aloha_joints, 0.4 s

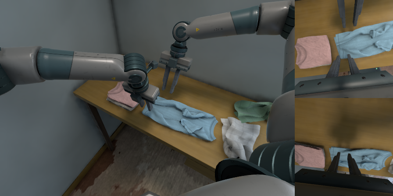R joints 108 57 -122 104 -66 70 92, 534 -325 922, -17 25 -95, -82 -58 0, 31. L joints 93 -2 -101 103 -102 70 -127, 490 -192 909, 15 -21 -97, -82 -58 0, 30. Torso joints 696. Base. Head -24 49. Camera 127 -35 1418, 60 -27 -75, -41 -91 0
[1.617, -0.032, -1.754, 1.794, -1.783, 1.213, -2.216, 0.24, 1.893, 0.993, -2.137, 1.820, -1.149, 1.216, 1.608, 0.24, 0.696, 0.000, 0.000, 0.000, -0.420, 0.851]

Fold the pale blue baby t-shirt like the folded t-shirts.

[1.580, -0.011, -1.786, 1.834, -1.890, 1.169, -2.166, 0.24, 1.787, 0.873, -2.110, 1.712, -1.123, 1.141, 1.596, 0.24, 0.696, 0.000, 0.000, 0.000, -0.418, 0.851]
